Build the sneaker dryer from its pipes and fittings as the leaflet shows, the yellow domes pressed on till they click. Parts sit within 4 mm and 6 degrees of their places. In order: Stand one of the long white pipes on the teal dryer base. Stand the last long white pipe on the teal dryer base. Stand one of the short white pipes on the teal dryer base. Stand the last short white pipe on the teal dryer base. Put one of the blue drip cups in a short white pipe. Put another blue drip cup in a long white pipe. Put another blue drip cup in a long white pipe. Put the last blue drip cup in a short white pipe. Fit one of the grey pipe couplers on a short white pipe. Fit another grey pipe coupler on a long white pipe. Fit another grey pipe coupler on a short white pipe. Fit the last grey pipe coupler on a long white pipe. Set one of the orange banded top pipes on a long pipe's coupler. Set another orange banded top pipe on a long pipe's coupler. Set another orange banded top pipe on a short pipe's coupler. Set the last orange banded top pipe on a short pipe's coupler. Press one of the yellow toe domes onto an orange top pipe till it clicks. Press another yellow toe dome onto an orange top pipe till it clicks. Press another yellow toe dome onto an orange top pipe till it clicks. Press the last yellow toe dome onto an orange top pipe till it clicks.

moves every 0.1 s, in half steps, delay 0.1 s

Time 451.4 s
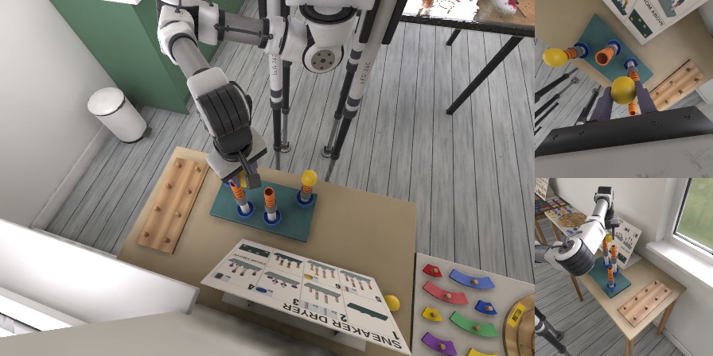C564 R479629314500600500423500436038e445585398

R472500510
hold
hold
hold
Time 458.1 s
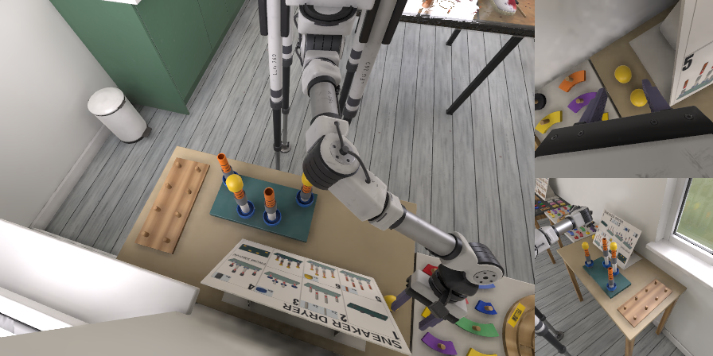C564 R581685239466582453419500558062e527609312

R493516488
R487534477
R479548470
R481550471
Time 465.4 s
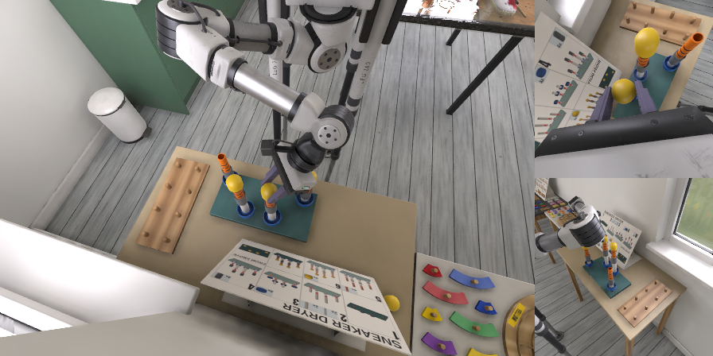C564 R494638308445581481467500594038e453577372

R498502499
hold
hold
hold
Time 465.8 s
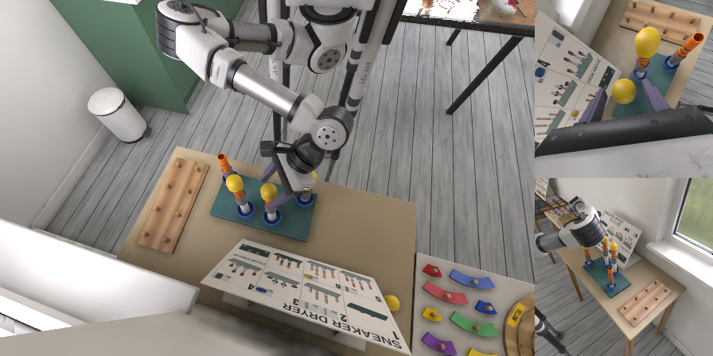C564 R494638308446582481467500594062e453577372

hold
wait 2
R500474500
R501444498
R513416492499504497500
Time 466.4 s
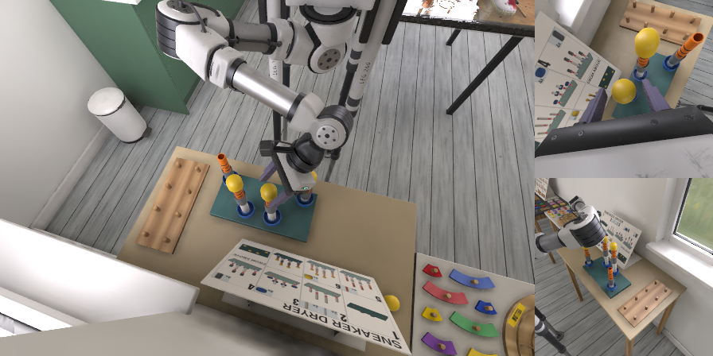C564 R493635308446582481467500594062e453575373

R528414480502508494500
R555444460503514488500e538480439
R578484443505518484500e547496406
R593518434505522482500e554510392
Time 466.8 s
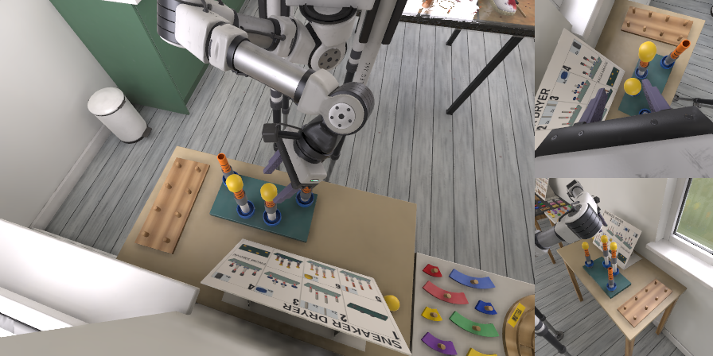C564 R501621302450585486473500596062e460570363

R593534434505522482500e558520397
R592542436502522482500e557528406
R592544436500520481500
R593544434500520481500
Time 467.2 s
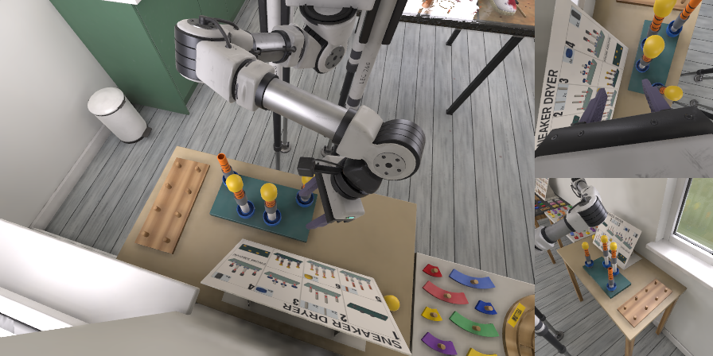C564 R518627291458591495487500599062e469574348

R592544433500522481500
R592542433499522480500
R592542433497522479500
R592542433496520481500
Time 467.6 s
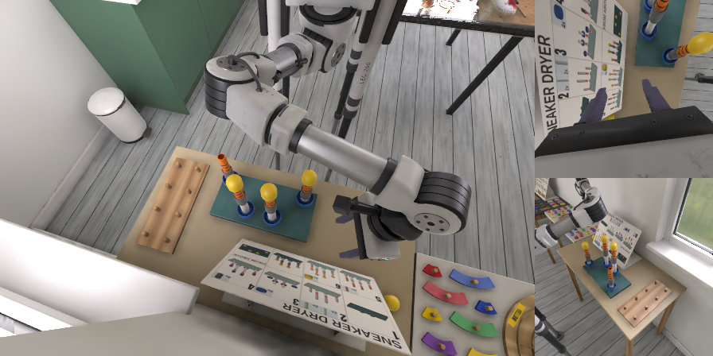C564 R536635278470595501502499600062e482580332

R592544433496520481500
R592544433496522481500
R592542433496522481500
R593544432493522481500
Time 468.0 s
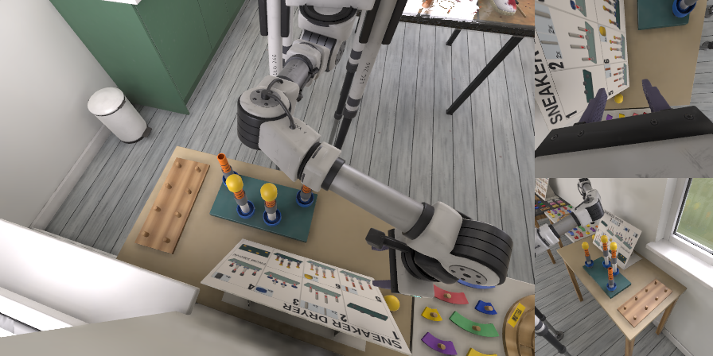C564 R555643265483599503517499599062e496588322

R587552433492520483500
R573570443493516486500
R556588455494512487500
R536606471497508491500
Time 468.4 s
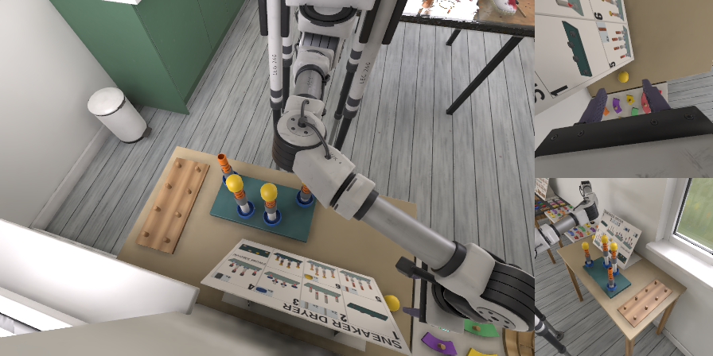C564 R573654252495600502530500595062e511597315

R522614481496506495500
R512614489e511566495
R506606494497502498500
R502586497
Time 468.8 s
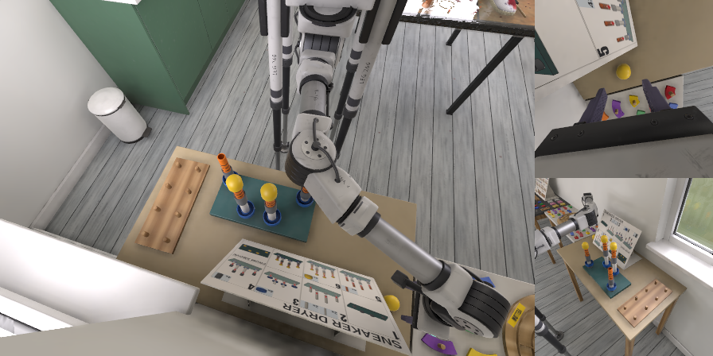C564 R579676248499600501535500594062e517609313

R502560497
R501530498
hold
hold
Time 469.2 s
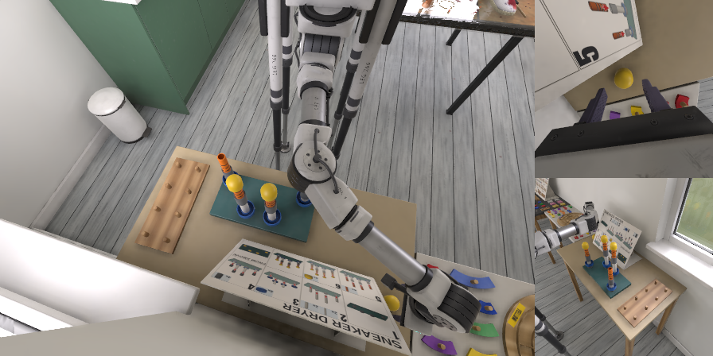C564 R579689247500600500535500594062e518617313

hold
hold
R500520500
R498542499
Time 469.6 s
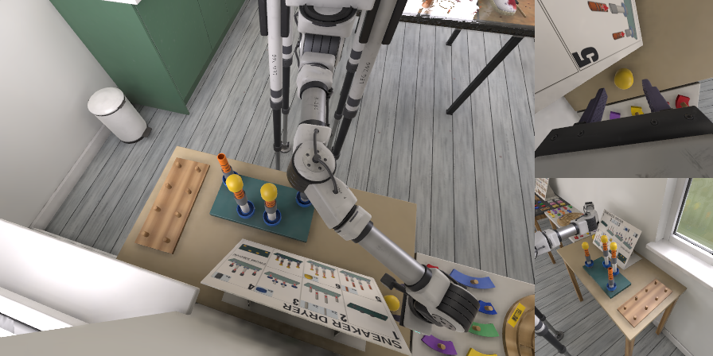C564 R579690247500600500535500594062e518617313

R498554499
R499550497500500500479
R500538500
R500528500
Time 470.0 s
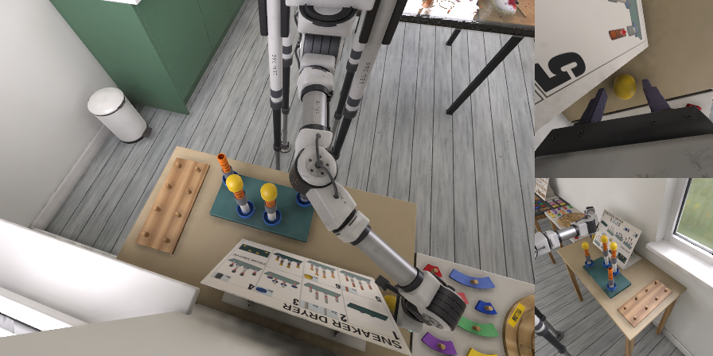C564 R579699247500600500535500594062e519622313

R502516501
hold
hold
R500500500500500500484
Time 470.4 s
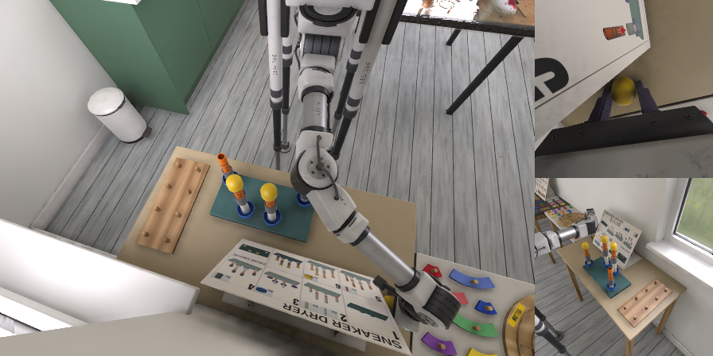C564 R579702247500600500535500594041e520624313

hold
hold
hold
R500472500
R500444500
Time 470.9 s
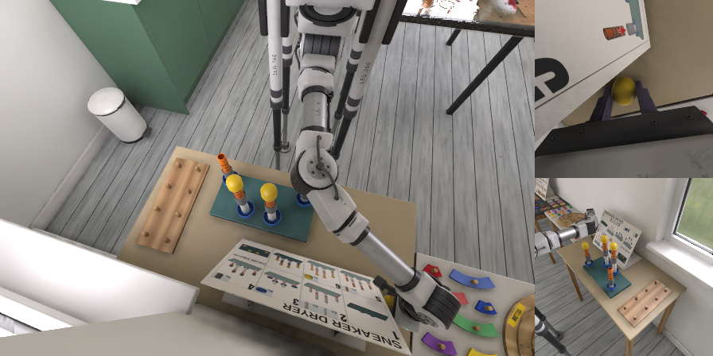C564 R579701247500600500535500594039e520623313

R498410499
R500396500
R497384501
R493386507
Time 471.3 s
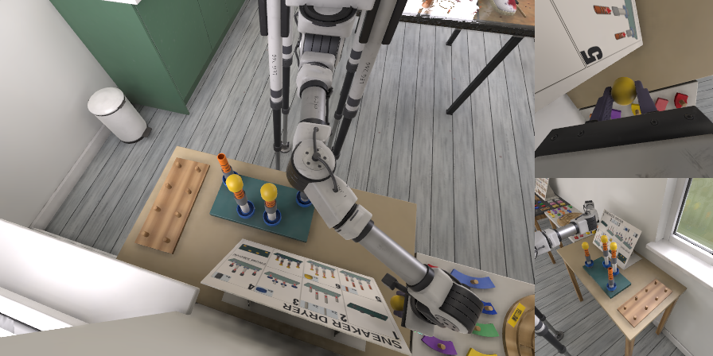C564 R579684247500600499535501594039e517615313

R474396521502498501500
R454408537502496501500
R434426550501494498500
R424438560501494498500
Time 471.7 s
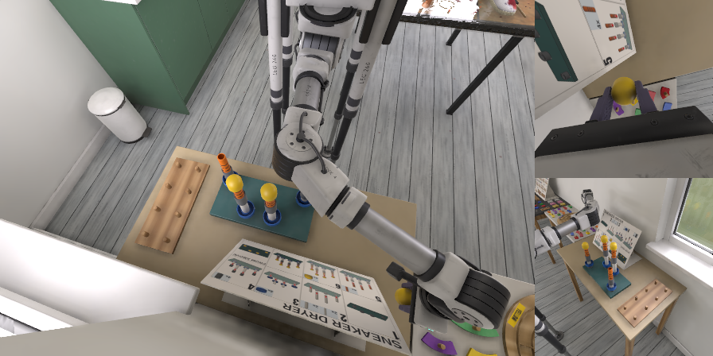C564 R573663252500600499533501594039e509604314

R418448566503494499500
R417452568502494501500
R416454567502492501500e410476553
R417454568502492501500e415482557
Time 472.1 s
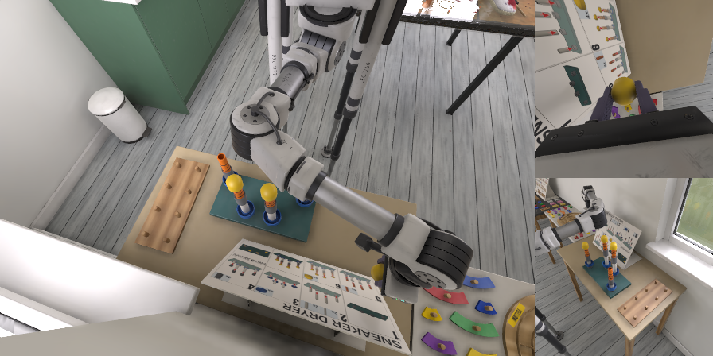C564 R556653265500600499529501596039e490596323

R417454568503492499500
R417454568503494499500
R416454567501494498500
R416454567500492500500
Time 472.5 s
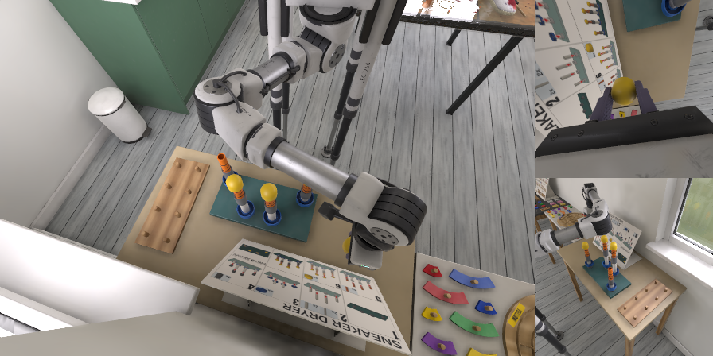C564 R540643278500600500524500597039e473592335

R416454567502492501500
R417454568502492501500
R417452568503494499500e444494585
R415454568501494498500e450492591
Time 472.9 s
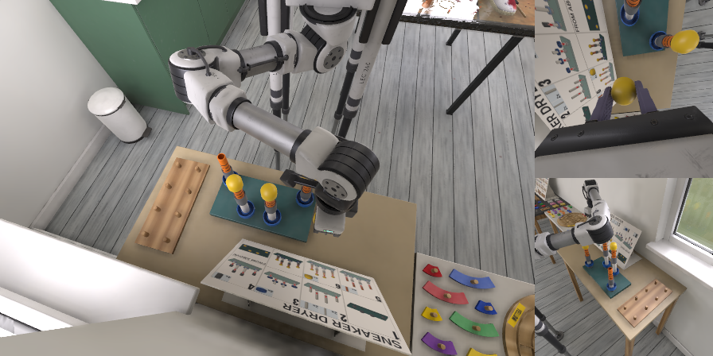C564 R521632293500600499519501598039e457588356

R415456568501492498500e458470604
R415460568500492500500e465468608
R413468570502492501500
R411482571502492501500
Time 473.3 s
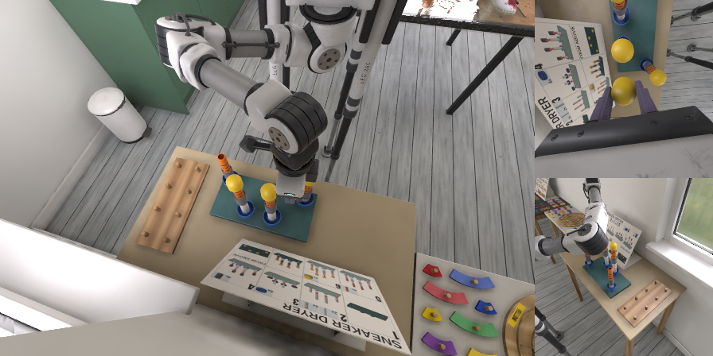C564 R503624307500600499514501599039e448584377

R410494572502492501500e474506612
R410504572500492500500e484500619
R410510572500492500500e489510615
R411518571501492498500e498510613
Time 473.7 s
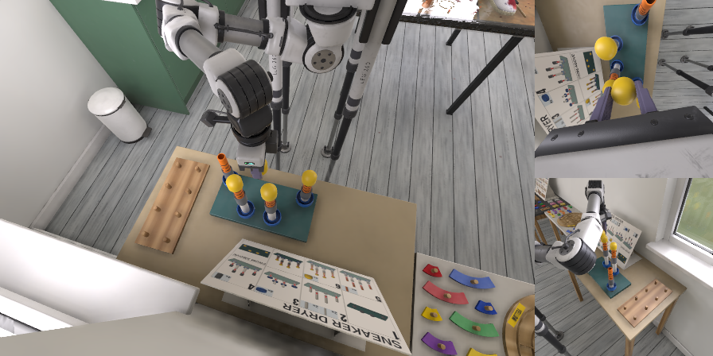C564 R485624322500600499508501600039e444585401

R416536567502494501500e504512608
R423554562502494501500e506524597
R432568556500494500500
R439570549500496500500
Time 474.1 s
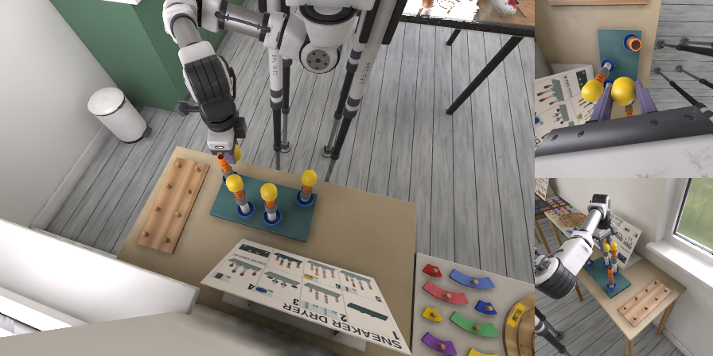C564 R471632333500600500504500600039e445588416

R454560537500496500500
R469540525
R484520513
hold
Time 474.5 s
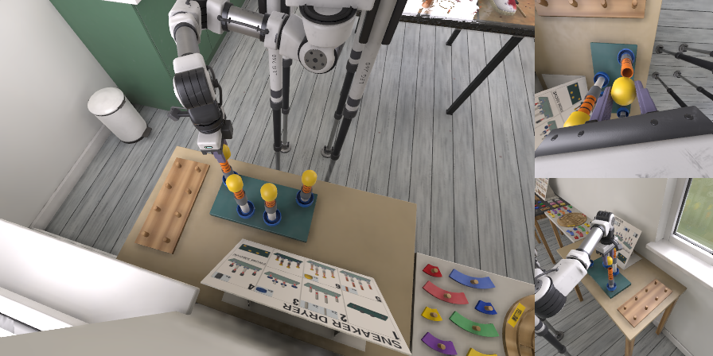C564 R462643340501600500501500600039e445597428

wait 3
R500500500
hold
hold
R495508504
R490516508
R486520510
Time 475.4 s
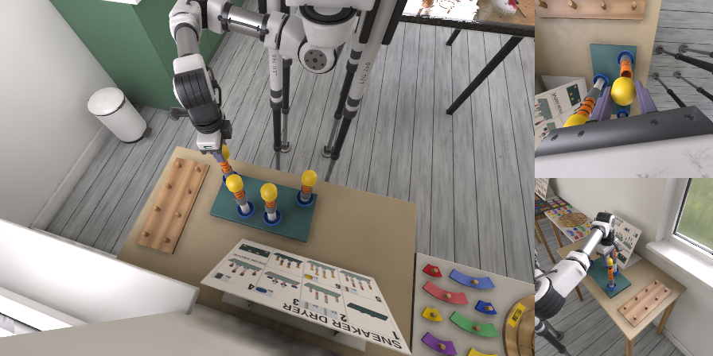C564 R462644340500600500501500600039e446597429

R488520507
R492522504
R498522503
R499522502
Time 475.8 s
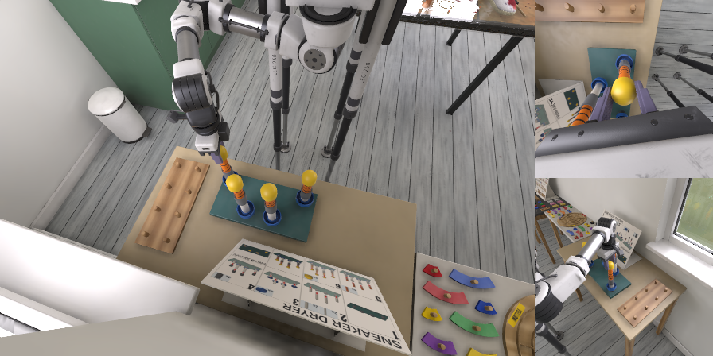C564 R459648342501600500501500600039e446600431

R500522500
R500524500
R501522498
R500514500
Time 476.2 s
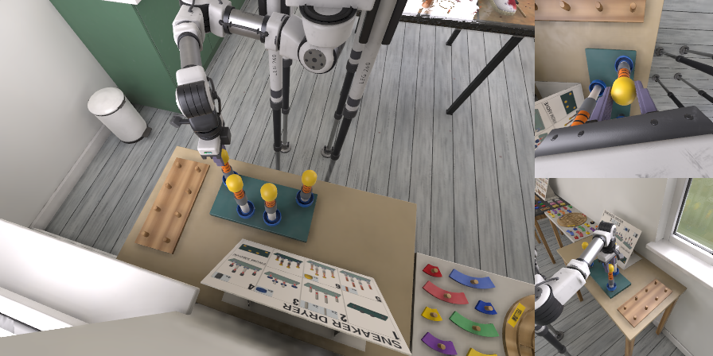C564 R459653342501600500501500600039e446602431

hold
hold
hold
R503508499501500498524
R503504499
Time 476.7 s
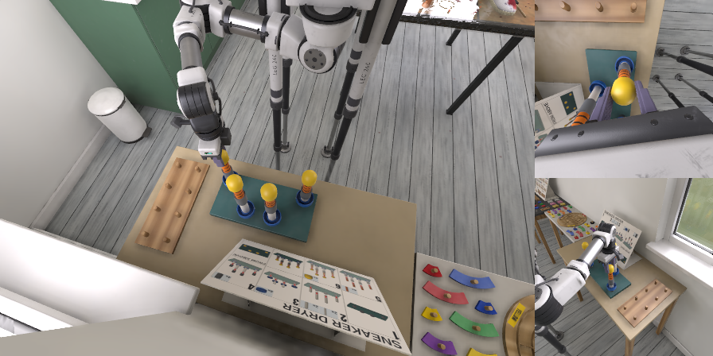C564 R459653342500600499502501600039e446602431

hold
R500502500
hold
hold
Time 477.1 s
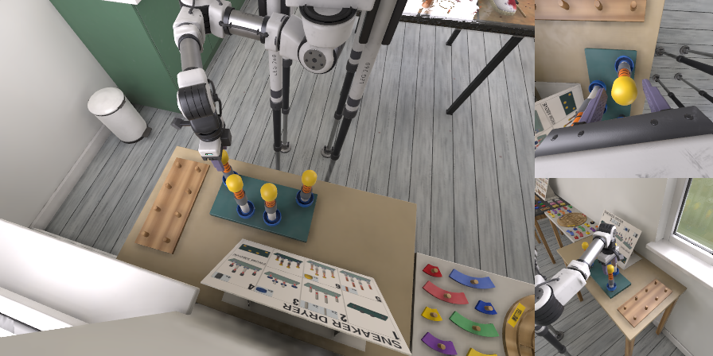C564 R459654342501600500502500600063e446603431

hold
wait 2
R500478500
R501454503
R502428508
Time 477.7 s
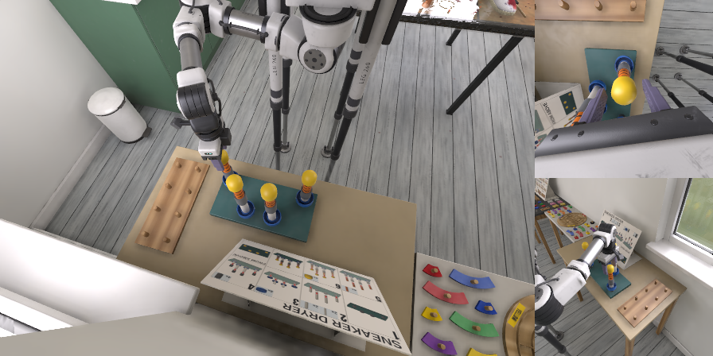C564 R459652342501600500502500600063e446602431

R507416519
R514416538e527434535
R520428554
R516456541e520482535
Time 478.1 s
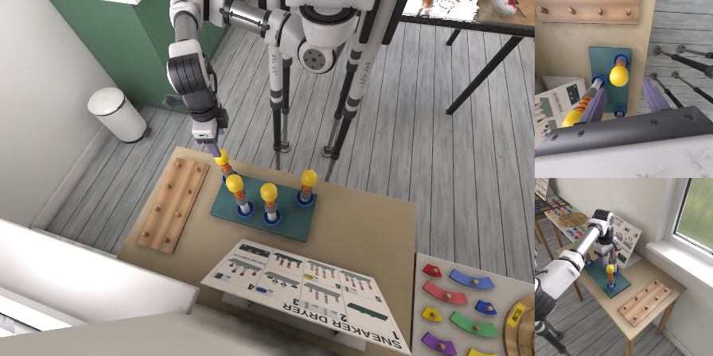C564 R461637346501600500501500600063e449592435

R508484517e497526505
Re483546486
R502492508502500501540
R514466538502500501540e520480535
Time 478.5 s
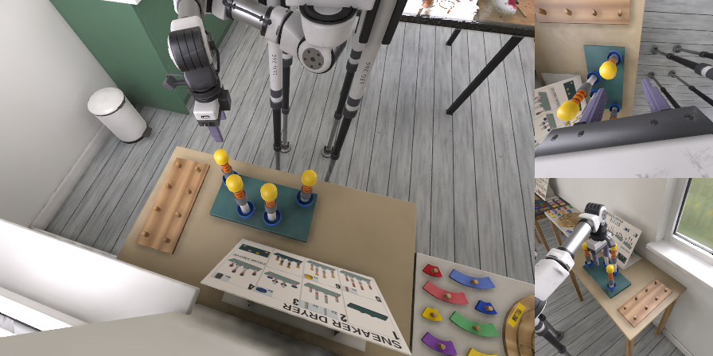C564 R463631351501600500501500600063e450594438

R523446563500500500540e541460558
R526438570500500500538e540474560
R523446560e521508538
R516460544e502530516
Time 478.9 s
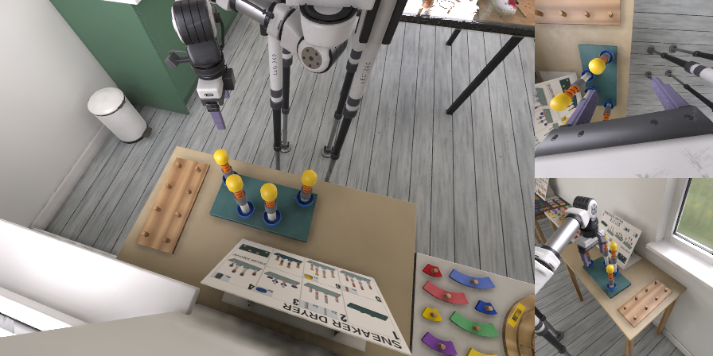C564 R466622361500600500502500600101e456590447

R510476528e492536502
R506488513e493518496
hold
hold
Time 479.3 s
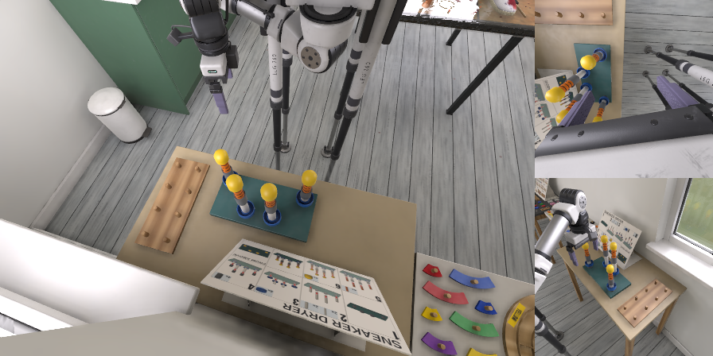C564 R469616368500600500501500600110e456595449

hold
hold
hold
hold
